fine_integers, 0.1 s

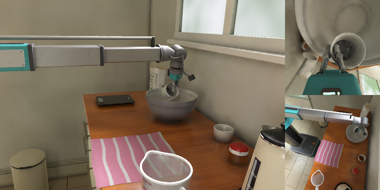R 1020 110 141, 10 24 -97, -84 -50 -21, 7. Camera 522 -933 446, 29 92 -28, 96 -29 2
102025,10971,14125,-25150,14018,511,671

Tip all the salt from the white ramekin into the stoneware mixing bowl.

102054,11116,15090,-23937,13696,2118,0
